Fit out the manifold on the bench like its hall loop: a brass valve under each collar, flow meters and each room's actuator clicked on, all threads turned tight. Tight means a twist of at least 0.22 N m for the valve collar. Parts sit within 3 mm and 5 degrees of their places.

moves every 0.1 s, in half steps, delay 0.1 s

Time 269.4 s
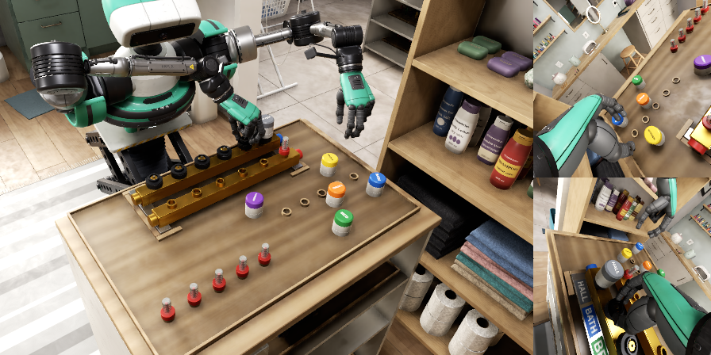C541 R499693505501600500598499480021t514527624i523562624m506564624r490543556l478542552e405626462 L562675498500600500470500595048t515484624i524422625m506422625r490460566l479461559e542657599

R500502500t502507498
R500496500t502509498m500498500
R502490500r499501499
R502490500t501509497i500499499m500498499l501500499
R502494502t501507499i500496499m500498500
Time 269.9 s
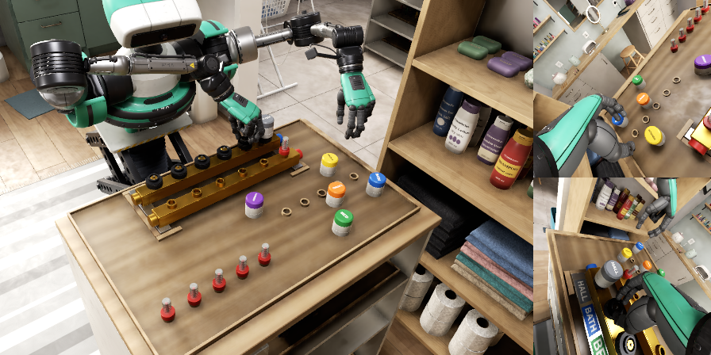C541 R499691505500600500598500480018t515530623i523565625m506563624r490542557l478541552e405625463 L562675497500600500470500595048t515484624i524422625m506422625r490460566l479461559e542657599

Rt500495502i501501500m500502501r500498506l500498505
Rt500493502l500498505
hold
Rt500498500r500500502l501500502
Rr500500502l501500502
Rr500500502
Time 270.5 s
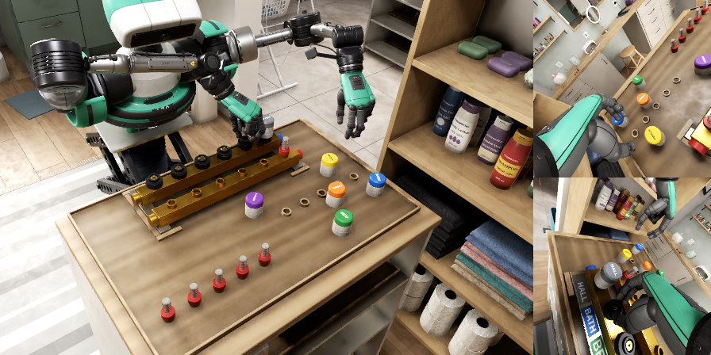C541 R499691505500600500598500480022t515528624i524565625m506565625r490541564l479539557e405625463 L562675497500600500470500595048t515484624i524422625m506422625r490460566l479461559e542657599

Rr500500502l500500502
hold
R498506502
R498512502
R498514502
R500514502
R500516500
